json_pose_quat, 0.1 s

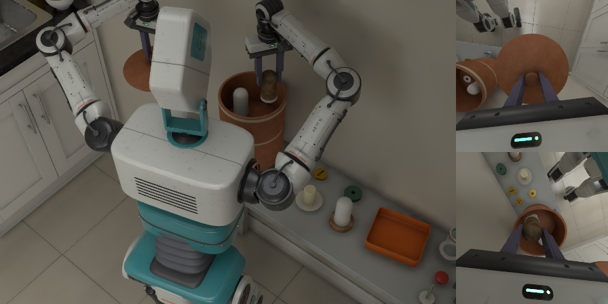R 472 -62 395, 2 -1 -100, -62 78 -2, 49. L 446 315 382, 0 0 -100, 0 100 0, 37. Base. Camera -755 -509 1596, 58 28 -76, 40 -92 -3
{"right": {"position": [0.472, -0.062, 0.395], "rotation": [0.009, -0.330, 0.944, -0.006], "gripper": 0.049}, "left": {"position": [0.446, 0.315, 0.382], "rotation": [0.002, 0.002, -1.000, 0.000], "gripper": 0.037}, "base": [0.000, 0.000, 0.000]}

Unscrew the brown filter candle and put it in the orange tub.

{"right": {"position": [0.460, -0.108, 0.406], "rotation": [0.034, -0.298, 0.954, -0.022], "gripper": 0.040}, "left": {"position": [0.445, 0.314, 0.385], "rotation": [0.002, 0.002, -1.000, -0.001], "gripper": 0.000}}
